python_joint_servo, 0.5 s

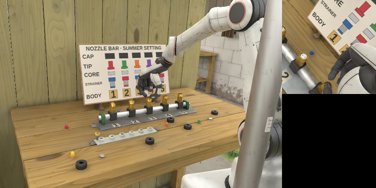R joints -7 15 100 13 43 -54, 663 143 100, -5 -4 -100, 83 55 -6, 7, tips 24 46 155, 25 88 157, 9 61 103, -14 57 91, -30 56 83. Torso joints 426. Base. Camera -432 534 467, 91 -29 -29, -29 -96 5
arm.servo_j([-0.115, 0.268, 1.737, 0.229, 0.754, -0.941])
arm.gripper.move(0.007)
arm.move_thumb(0.024, 0.046, 0.155)
arm.move_index(0.025, 0.088, 0.157)
arm.move_middle(0.009, 0.061, 0.103)
arm.move_ring(-0.014, 0.057, 0.091)
arm.move_little(-0.030, 0.056, 0.083)
torso.move(0.426)
base.move(0.000, 0.000, 0.000)

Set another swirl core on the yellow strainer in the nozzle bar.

arm.servo_j([0.022, 0.172, 1.800, 0.242, 0.834, -1.061])
arm.gripper.move(0.010)
arm.move_thumb(0.024, 0.044, 0.155)
arm.move_index(0.025, 0.089, 0.157)
arm.move_middle(0.009, 0.062, 0.105)
arm.move_ring(-0.014, 0.057, 0.094)
arm.move_little(-0.030, 0.055, 0.084)
